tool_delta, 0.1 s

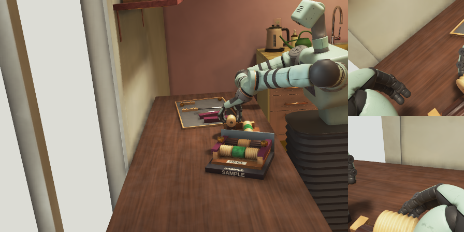R 206 541 1534, -9 71 -70, -99 0 12, 36, tips 12 13 105, 20 62 106, 5 62 105. L 195 504 1430, 3 98 21, 99 0 -12, 52, tips 13 -7 104, 18 -72 105, 3 -72 105. Base. Camera 625, -3 31 95, 100 8 0

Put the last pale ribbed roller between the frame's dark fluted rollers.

R488500510500501500486t501517497i499492499m500490497 L500500500500500500501t500500500i500500500m500501500 B500500500
